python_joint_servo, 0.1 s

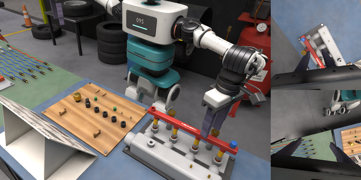R joints 165 75 -137 98 -70 114 -145, 349 -460 308, 0 0 -100, 26 97 0, 128. L joints 64 78 -41 85 82 -113 -102, 406 549 183, 0 0 -100, 97 -26 0, 52. Torso joints 395. Base. Camera 897 636 651, -61 -53 -60, -67 74 4
right.servo_j([2.888, 1.303, -2.397, 1.714, -1.213, 1.988, -2.526])
right.gripper.move(0.128)
left.servo_j([1.116, 1.359, -0.715, 1.477, 1.426, -1.965, -1.782])
left.gripper.move(0.052)
torso.move(0.395)
base.move(0.000, 0.000, 0.000)

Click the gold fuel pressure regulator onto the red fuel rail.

right.servo_j([2.888, 1.306, -2.398, 1.715, -1.215, 1.987, -2.526])
left.servo_j([1.143, 1.265, -0.749, 1.536, 1.418, -1.976, -1.485])
torso.move(0.396)
